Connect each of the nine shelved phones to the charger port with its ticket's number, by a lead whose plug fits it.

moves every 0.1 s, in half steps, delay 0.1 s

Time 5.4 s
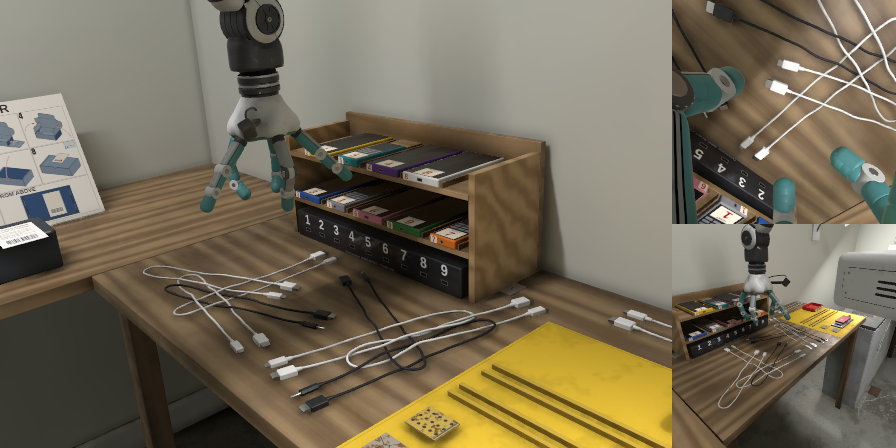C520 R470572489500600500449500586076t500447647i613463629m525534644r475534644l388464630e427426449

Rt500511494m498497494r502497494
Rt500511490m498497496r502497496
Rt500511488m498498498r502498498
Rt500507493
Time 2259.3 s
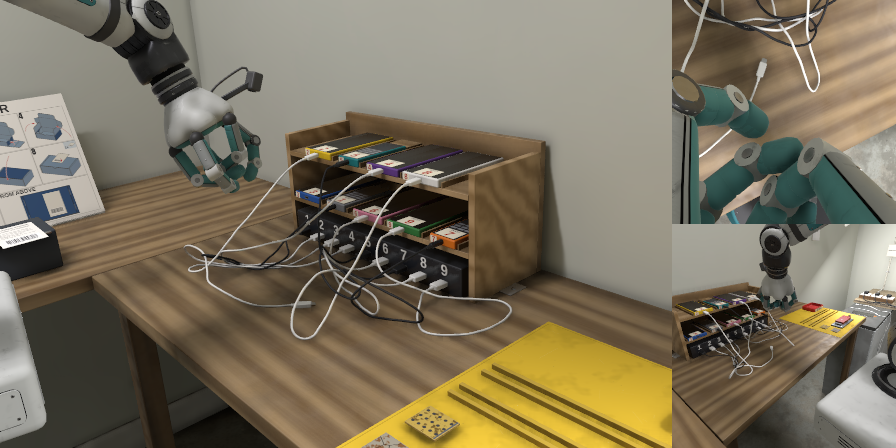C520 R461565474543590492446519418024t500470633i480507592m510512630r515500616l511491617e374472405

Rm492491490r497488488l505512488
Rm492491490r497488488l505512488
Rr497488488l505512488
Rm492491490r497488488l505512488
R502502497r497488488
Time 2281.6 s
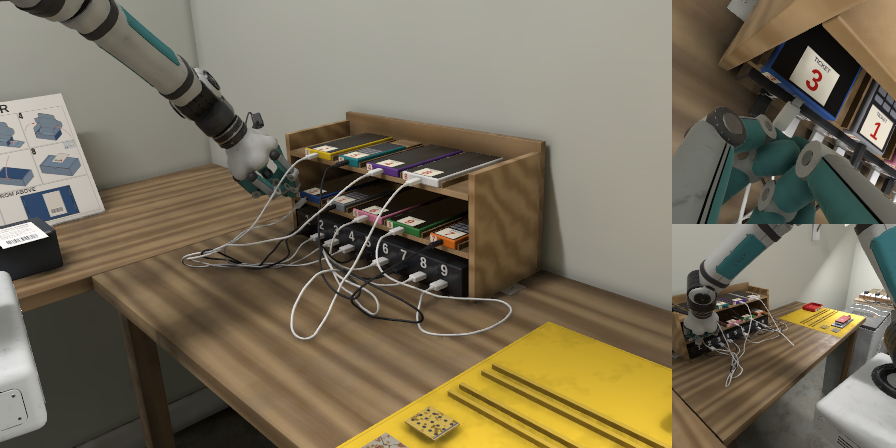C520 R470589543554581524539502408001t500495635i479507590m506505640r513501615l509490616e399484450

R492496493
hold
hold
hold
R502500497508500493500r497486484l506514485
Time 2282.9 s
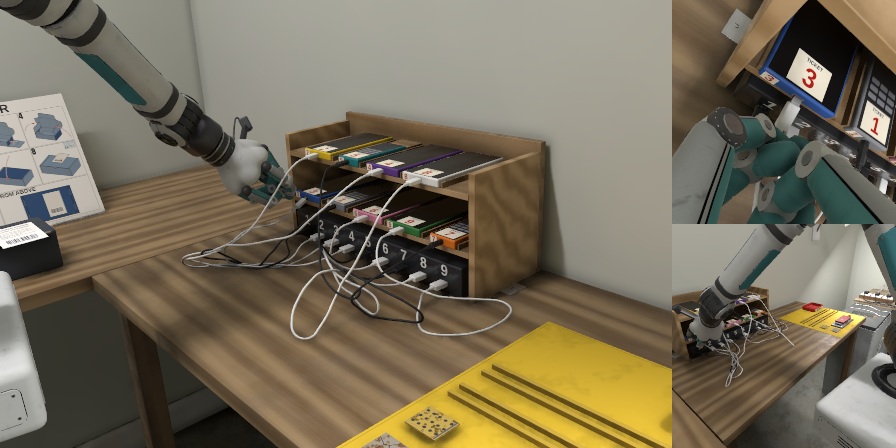C520 R470590542562569538539514409001t500495635i479507589m506505640r513501614l508490615e396482447

Rt500483503m507513505
Rt500483503m507513504
Rt500482504m507511502
Rt500480503m506508502
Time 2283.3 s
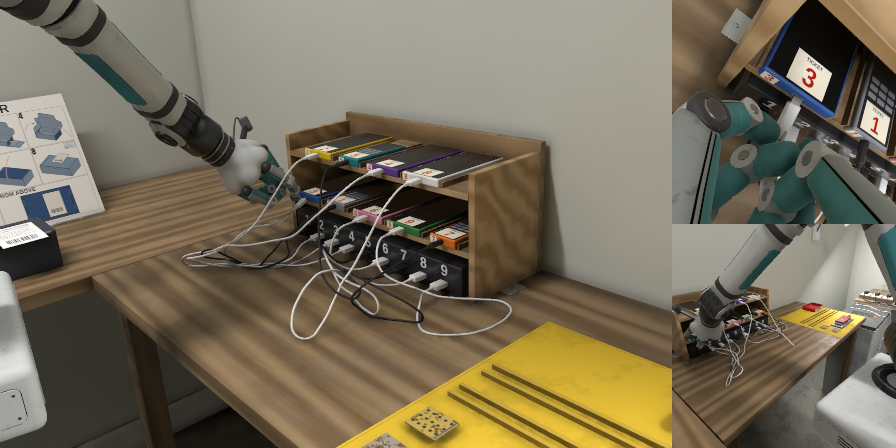C520 R470590542562569538539514409020t500480638i479507589m512516645r513501614l508490615e396482447

Rt500483502
hold
hold
Rm500501500
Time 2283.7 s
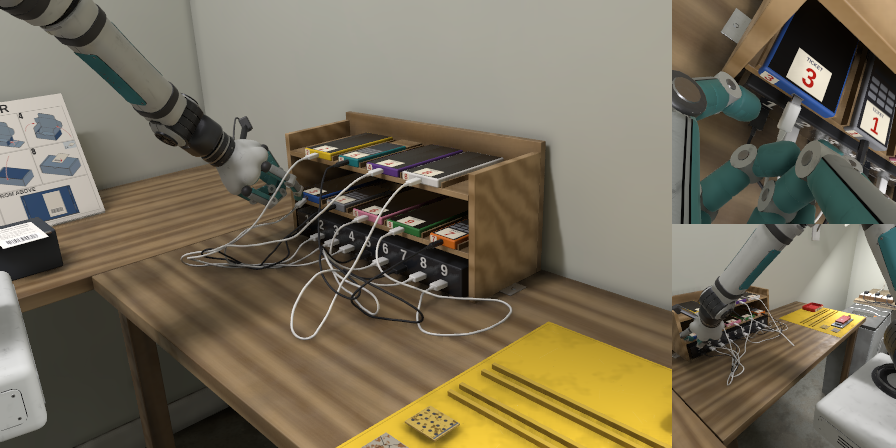C520 R470590542562569538539514409037t500461640i479507589m517522647r513501614l508490615e396482447

hold
Rt500499501
hold
Rt500499501
Rt500491502m495493500
Rt500513500
Rt500523500
hold
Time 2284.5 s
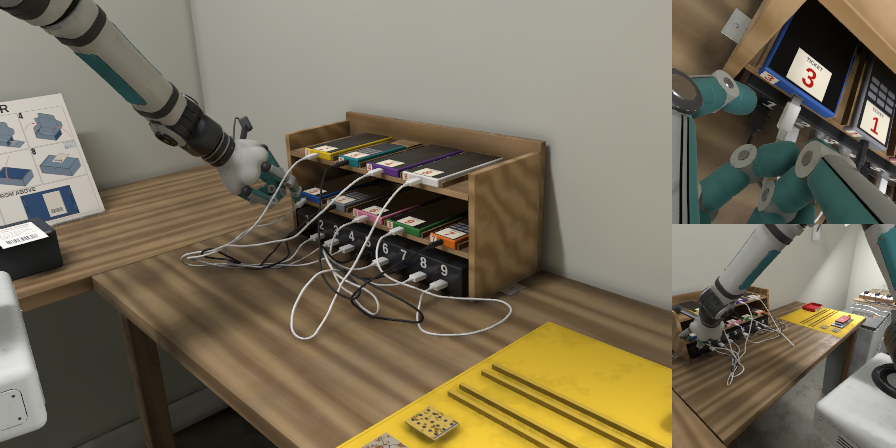C520 R470590542562569538539514409032t500463643i479507589m513518647r513501614l508490615e396482447

Rt500511501
Rt500501502
Rt500498503
Rt500497503
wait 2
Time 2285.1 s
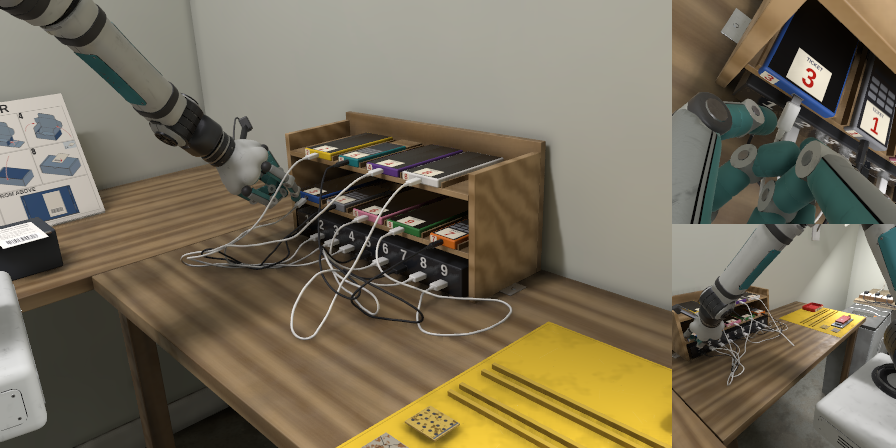C520 R470590542562569538539514409021t500477646i479507589m512516647r513501614l508490615e396482447

R501502498501504498500t500501499r499496496l502504496
R501508498502510497500t500501499
R502516501502514497500
R503518502501514498500t500501499r499496496l502504496
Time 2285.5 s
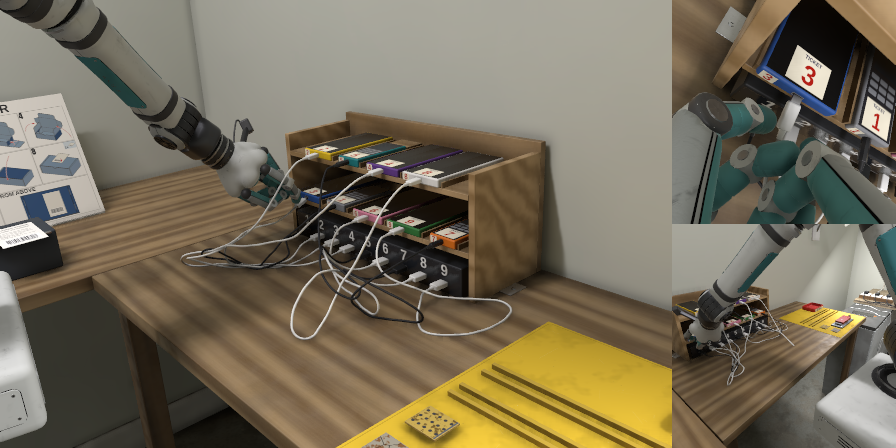C520 R470592542565568534533515407021t500478645i479507589m512516647r513501615l508490616e397484450

R504516500501510498500
R503512499t500501499
R501506498t500501499
R501504498t500501499
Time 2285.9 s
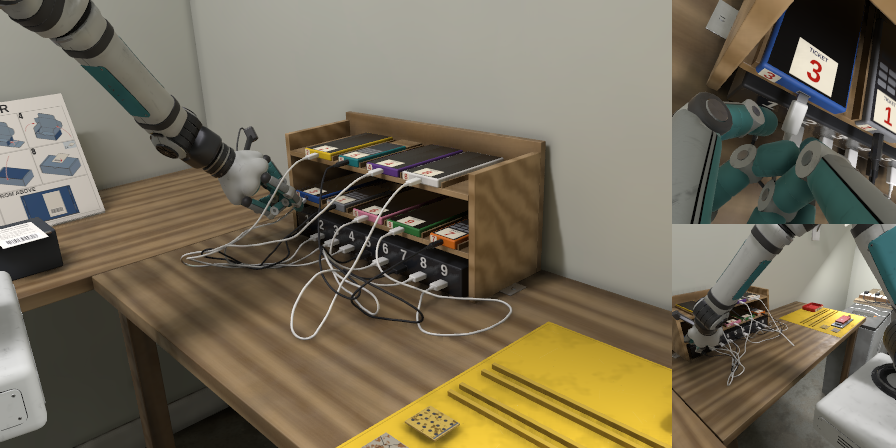C520 R471595543567567531529515406020t500479644i479507589m512516647r513501615l508490616e398486453

Rt500501499
Rt500501499
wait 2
Rt500502502m499498500
hold
Rt500502502
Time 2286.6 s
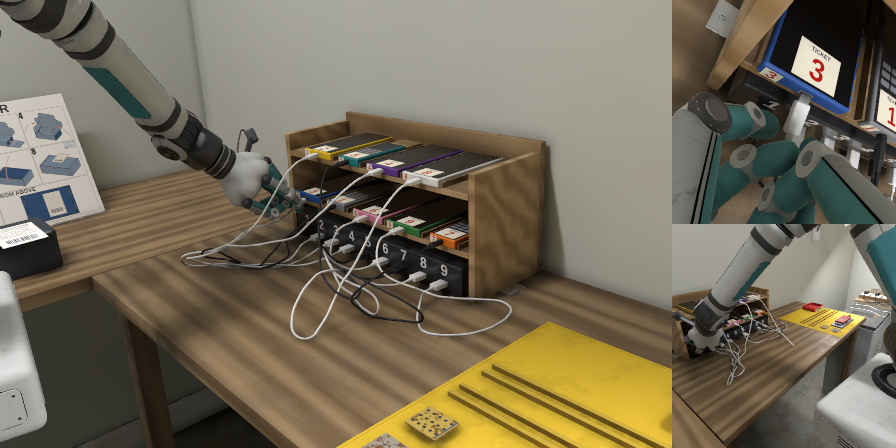C520 R471596543567567531529515406019t500481643i479507589m511516647r513501615l508490616e398486453

Rt500502501m499498500
Rt500502501m498498500
Rt500502501
Rt500502501m498498500
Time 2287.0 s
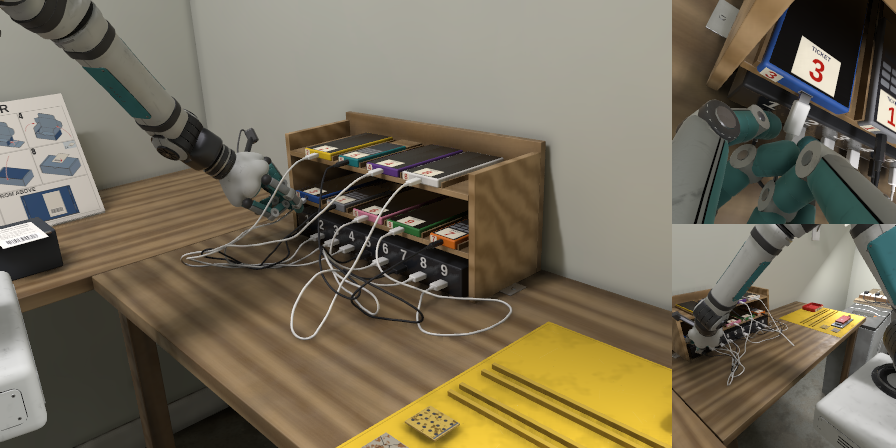C520 R471596543567567531529515406015t500484646i479507589m510513647r513501615l508490616e398486453

Rt500503501m499498500
Rt500504500m499498500
Rt500505499m499498500
Rt500507498m499498500
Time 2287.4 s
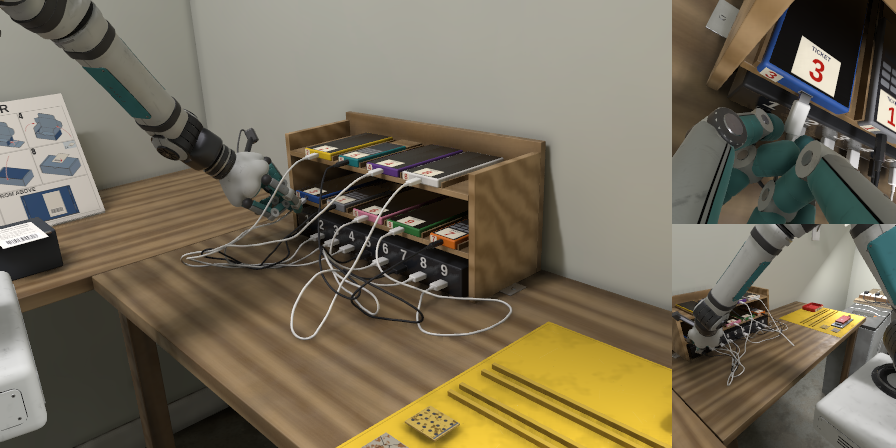C520 R471596543567567531529515406011t500487647i479507589m508511647r513501615l508490616e398486453

Rt500507497m498498500
Rt500508496
Rt500508496m498497499
Rt500508495m498496498
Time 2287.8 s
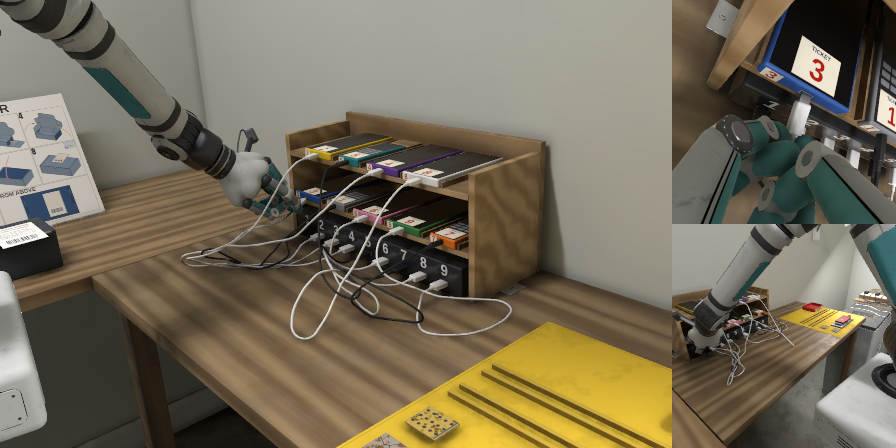C520 R471596543567567531529515406006t500493644i479507589m508511648r513501615l508491616e398486453

hold
Rt500508496l502504496
Rt500508495
hold
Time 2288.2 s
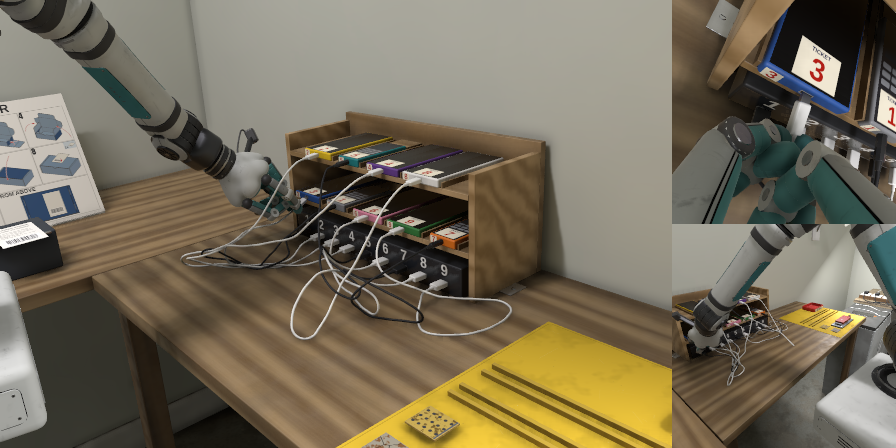C520 R471596543567567531529515406005t500495644i479507590m508511648r513502615l508491616e398486453

Rt500506496r499496496
hold
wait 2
R501496498498504503500
R500492500493504508500
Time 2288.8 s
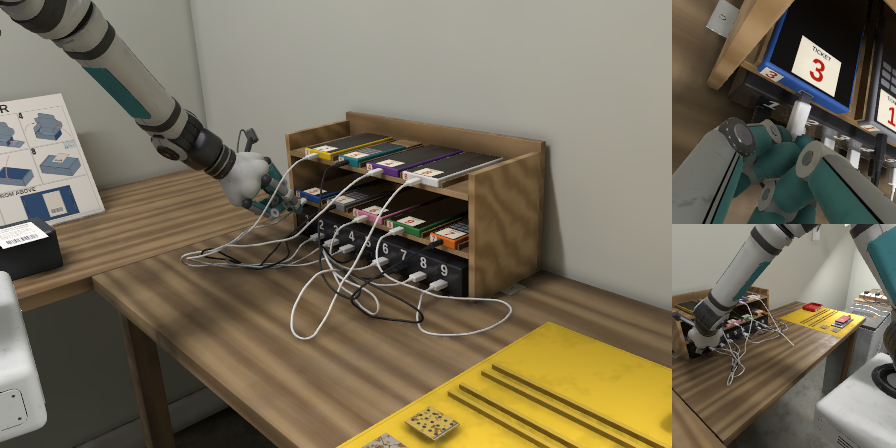C520 R471596543567567531529515405005t500495644i479507590m508511648r513502615l508492616e398486454

R498492499491504509500
R498492499491504509500
R500492500491504509500t500502499l502504496
R500492500491504509500t500501499
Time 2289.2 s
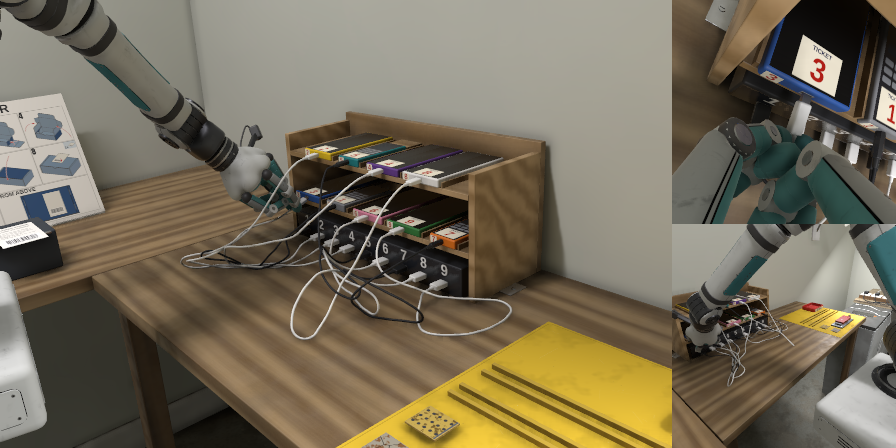C520 R471595543563574524525510404005t500495644i479507590m508511648r513502615l508492616e398487454

R500492500491504509500
R500492500491504509500
R500492500492506507500t500503498
R502494501492506507500
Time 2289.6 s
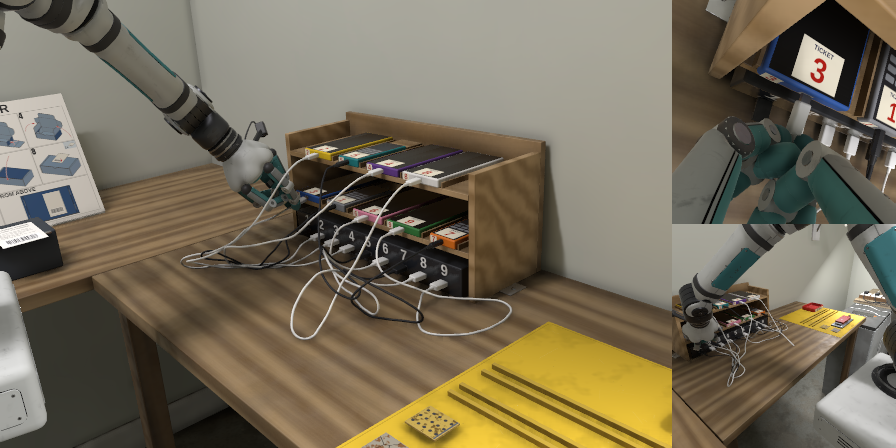C520 R471594543560578517522505403005t500495644i479507590m508510648r513502615l508492616e399487455

R502494501491504509500
R502492501492504510500
hold
R501496498499500502500
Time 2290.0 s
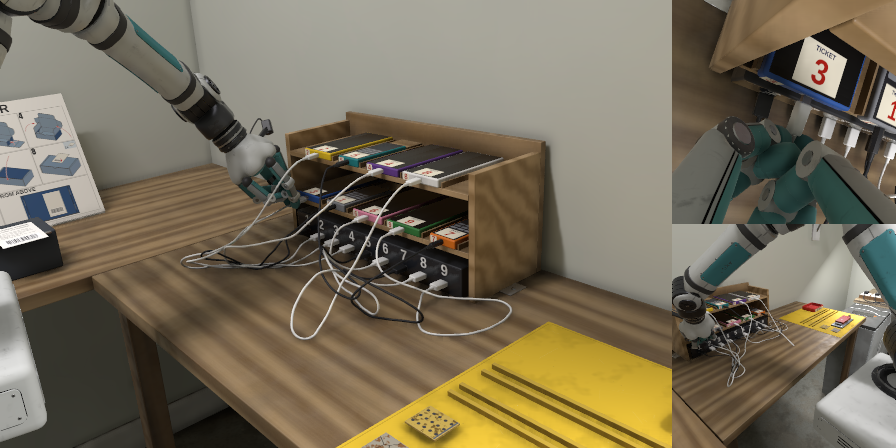C520 R470593544555583510518500402005t500495643i479507590m507511648r513502615l508492616e400489457

R503498499
hold
R503498499
hold
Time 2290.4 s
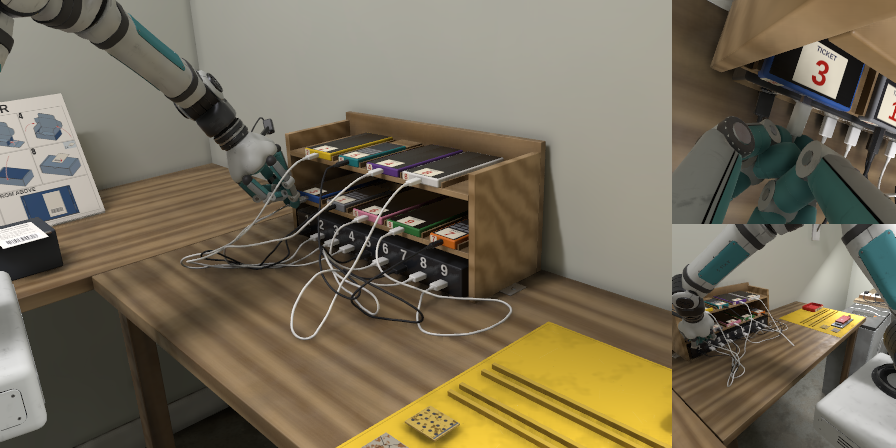C520 R470593544554584509518499402004t500495643i479507590m507511648r513502615l508492616e400489458

R504498500
hold
hold
Rt500505497
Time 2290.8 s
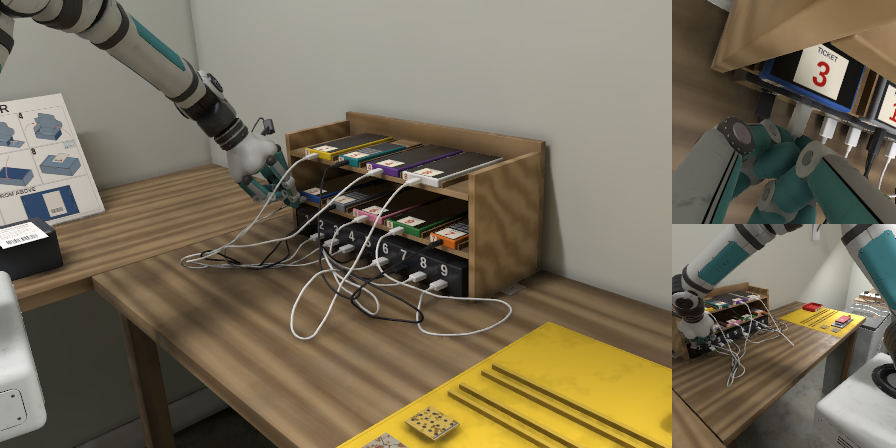C520 R470593544554584509518499402004t500495643i479507590m507511648r513502615l508492616e400489458

hold
Rt500506496
Rt500507496
R505496498499498497500
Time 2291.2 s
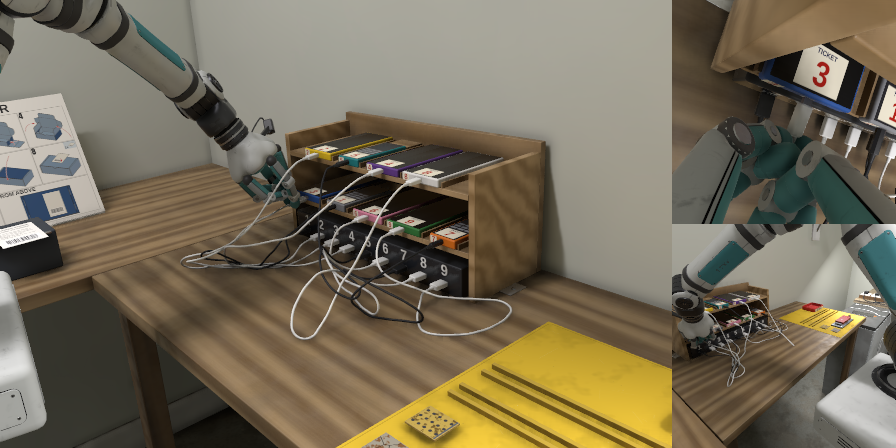C520 R471593544554584509518499402004t500496643i479507590m507511648r513503615l508492616e400489458

hold
R505496498498498495500
R505498498498496495500
hold
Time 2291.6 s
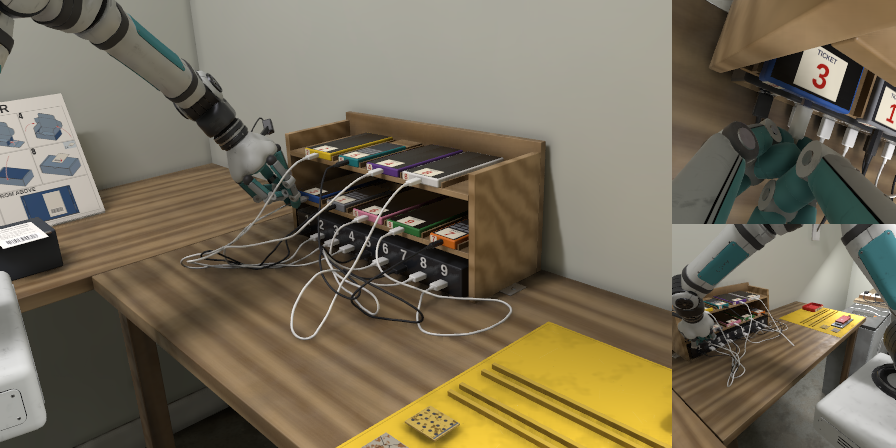C520 R471593544555583509520497402004t500497642i479507590m507513648r513503615l508492616e400489458

R504498500497498496500
R504498500498496495500
R506500501498496495500
R506498501
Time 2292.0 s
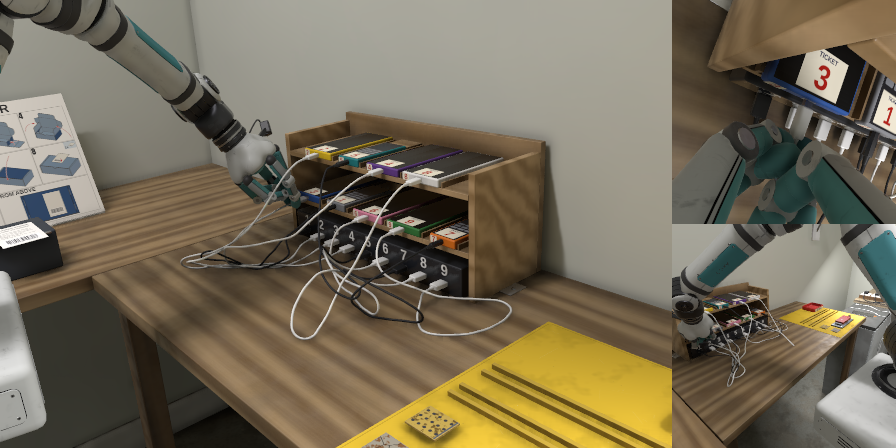C520 R471593544557582509522495403004t500498642i479507590m506513648r513503615l508492616e400490458

R505496503499498497500
R506494501498496495500
hold
R507496499499498497500
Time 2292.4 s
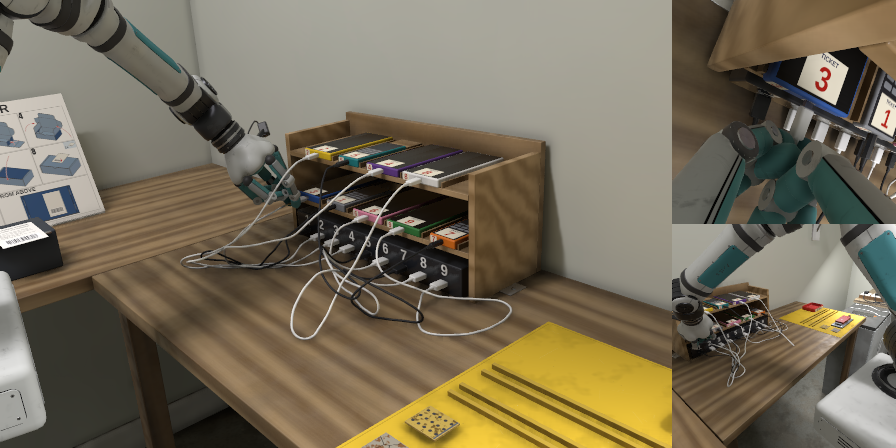C520 R471593544559580509524492403004t500498642i479507590m506513648r513503615l508492616e399490459

hold
hold
R504498500
R503498499
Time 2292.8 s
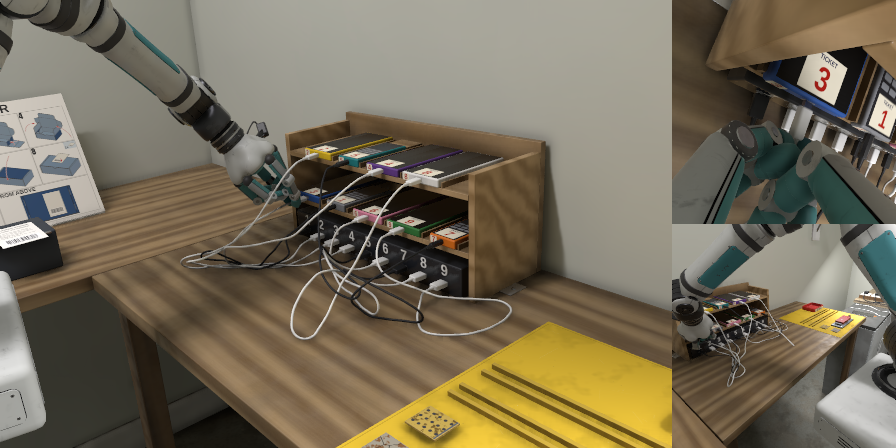C520 R471593544560580508525492403004t500498642i479507590m506513648r513503615l508492616e399490459

R501498498
R499498497
hold
Rt500499500r499496496l502504496
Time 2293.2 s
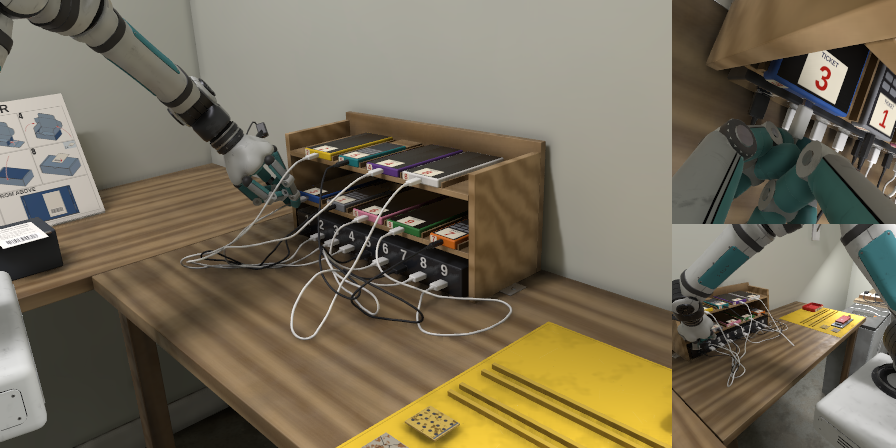C520 R471593544560580509525492403004t500497642i479507590m506513648r513503615l508492616e399490459

Rt500496501
hold
Rt500496501
Rt500497501
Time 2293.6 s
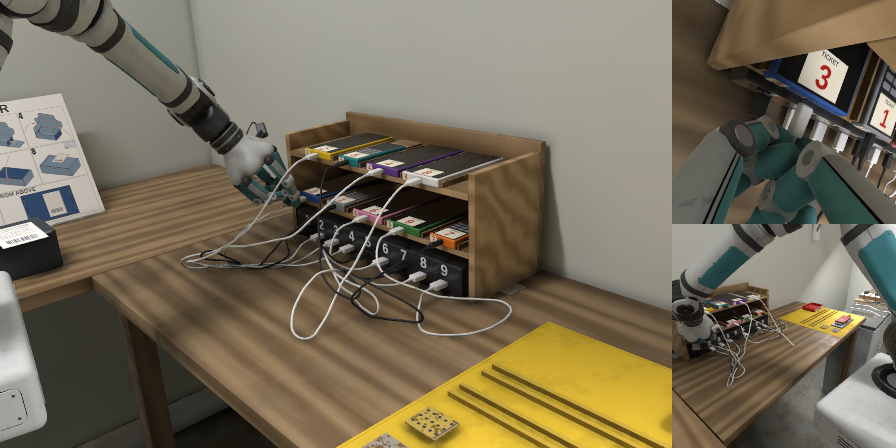C520 R470593544560580509525492403005t500494643i479507590m506511648r513503615l508492616e399490459

hold
R501496498499500497500
R501496498496500495500
R501498498494500494500
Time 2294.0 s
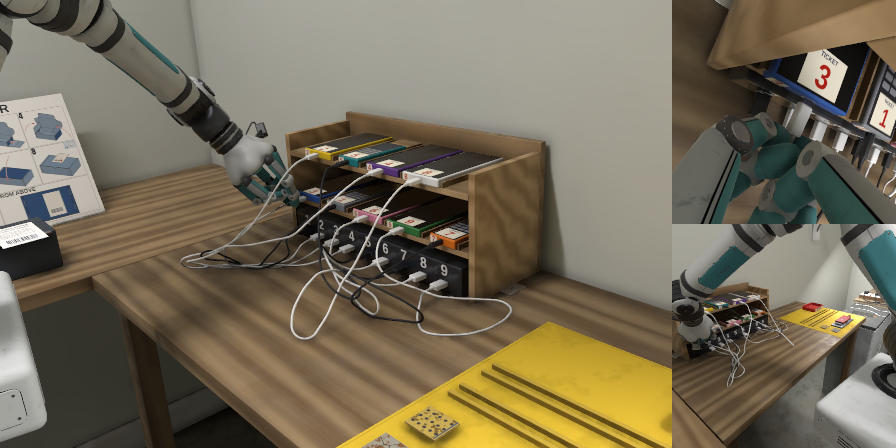C520 R470593544561579508525491404005t500493643i479507590m506510647r513503615l508492616e399490459

R501500498494500494500
R501498498494500494500
R500498500494500494500
R500500500494500494500
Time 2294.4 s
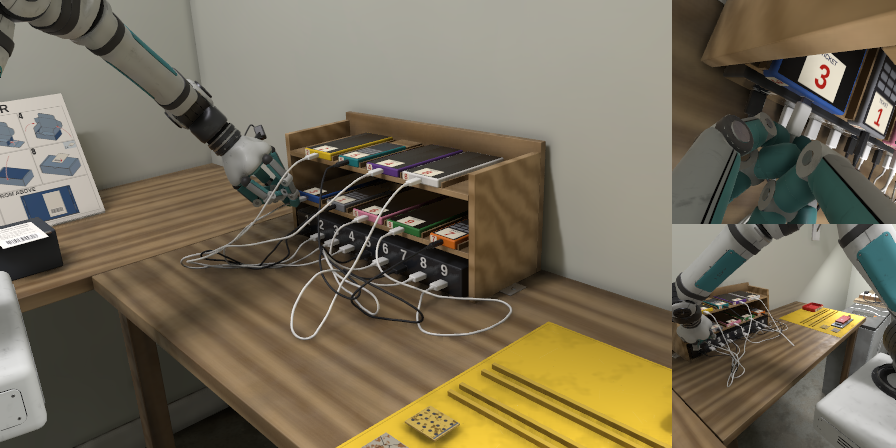C520 R471593544563577505524486404005t500493643i479507590m506510647r513503615l508492616e399491460

R501500498496500495500
R501498498497500496500
hold
R503496499
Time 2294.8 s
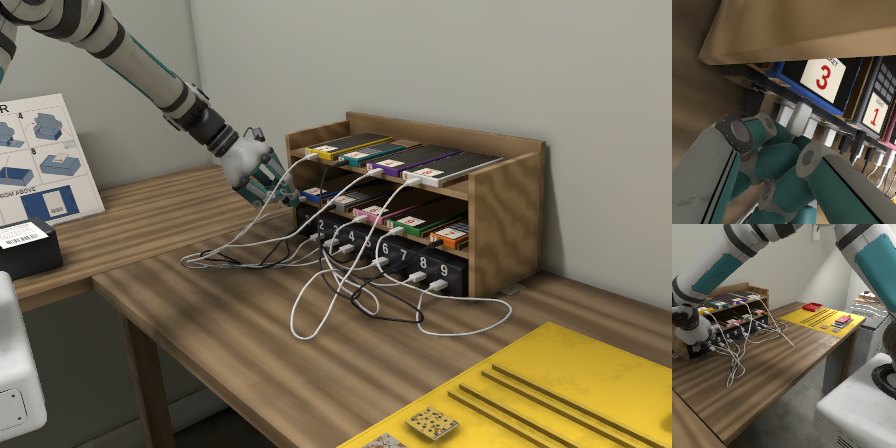C520 R470593544566575502524482405005t500493643i479507590m506510647r513503615l508492616e398492462

hold
R503498499
hold
hold
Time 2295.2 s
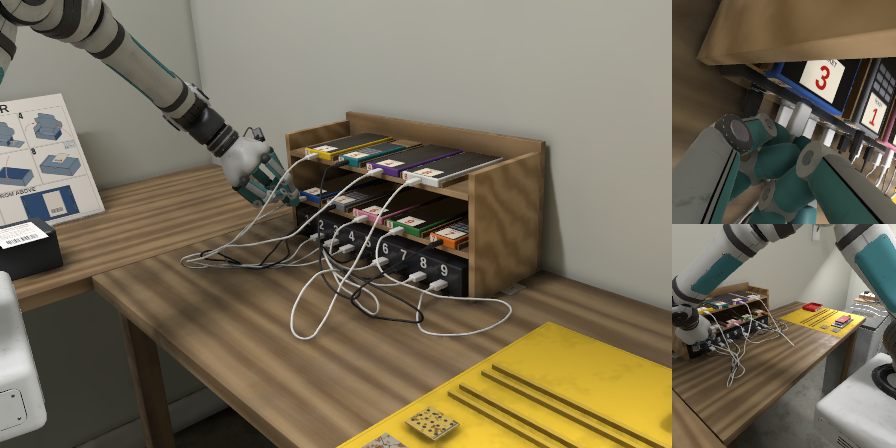C520 R471593544566575502524481405005t500493643i479507590m506510647r513503615l508492616e398492462

hold
R503496499
R504496500502498501500
hold
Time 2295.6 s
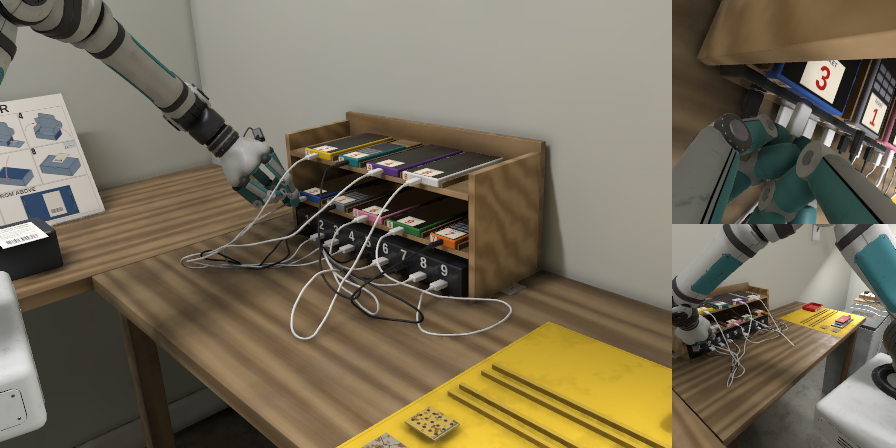C520 R471593544565576502524482405005t500493642i479507590m506510647r513503615l508492616e398492462

R505496498502498501500t500508496
R505496498502498501500
R505498498503498499500t500508496
R504498500503498499500t500508495
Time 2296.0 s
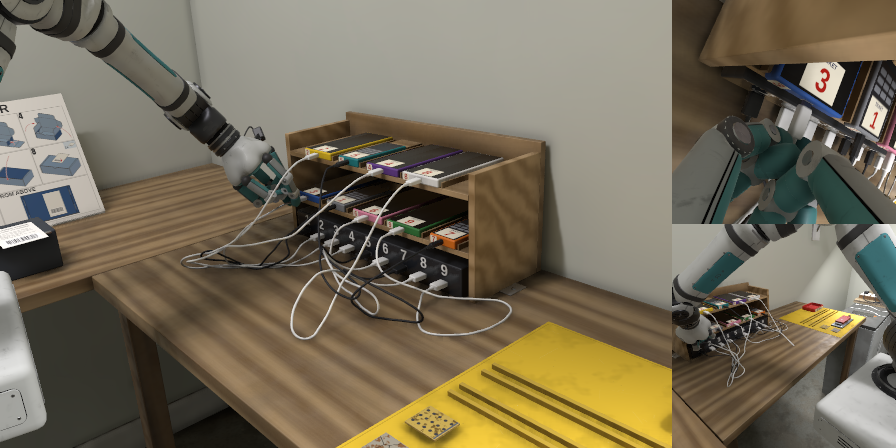C520 R471593544565576503526483405004t500496642i479507590m506512648r512503615l508492616e399491461

R504498500502498501500t500505497l502504496
R504496500503498502500t500502498
hold
R504496500
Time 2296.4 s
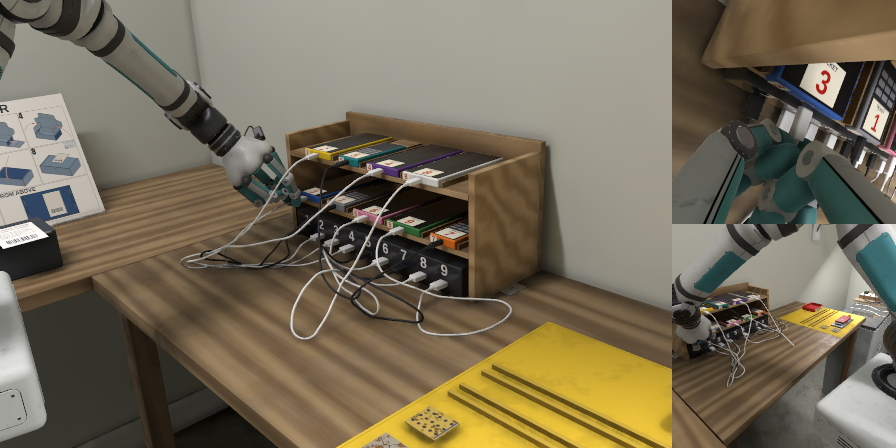C520 R471593544564577506527484405004t500497641i479507590m506513648r512503615l508493616e399491461

hold
hold
R504498500
R504498500500498500500
hold
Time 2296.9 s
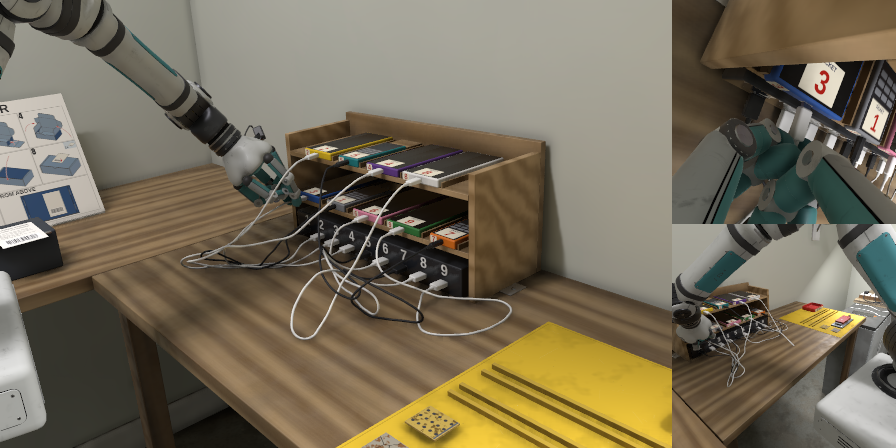C520 R471593544564577506527484405004t500498640i479507590m506513648r512503615l508493616e399491461

R502500501501498498500
R502500501503496499500
hold
hold
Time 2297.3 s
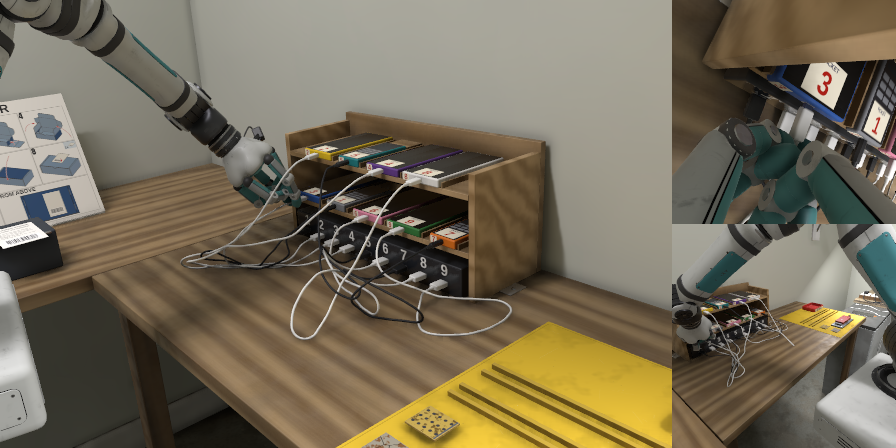C520 R471593544564577507529485405004t500498640i479507590m505513648r512503615l508493616e399491460

hold
Rt500503498r499494495l503506494
R503498502500498500500t500503497
Rt500504497
Rt500505496
R505498503501496498500t500506496
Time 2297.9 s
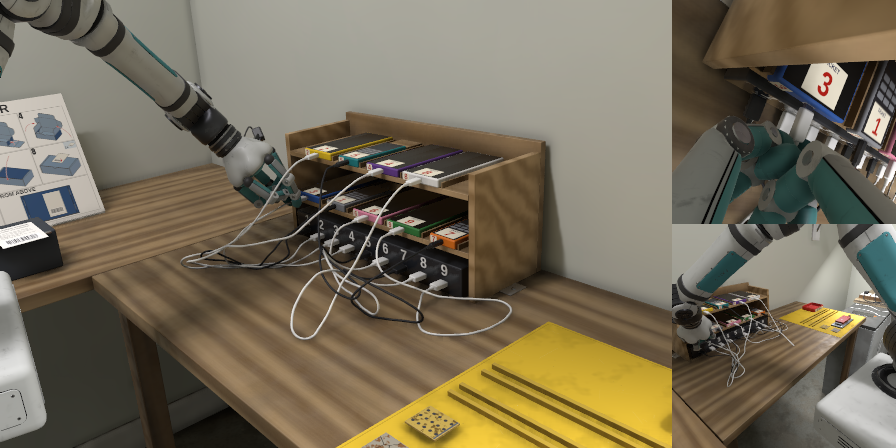C520 R471594545564577507529484406004t500498640i479507590m505513648r512503615l508493616e399491460

Rt500505496
R505498503
R505498503502498501500
R504498505502496501500
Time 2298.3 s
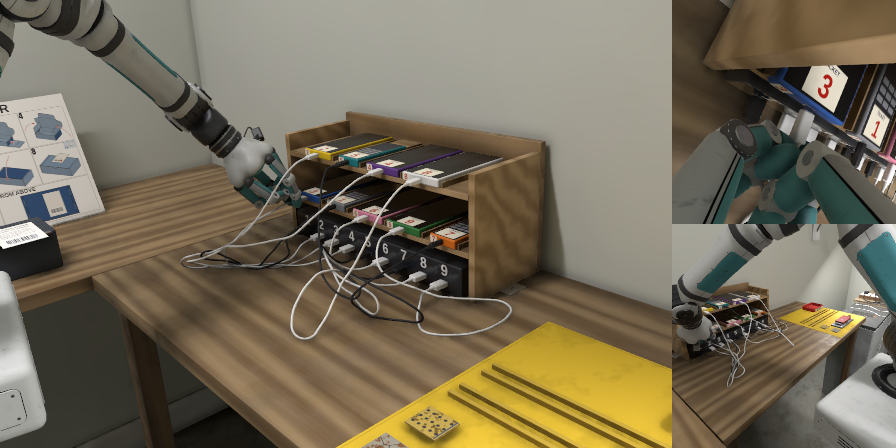C520 R471594545564576508531484406003t500499639i479507590m504514648r512503615l508493616e399491460

hold
R505496503
hold
hold
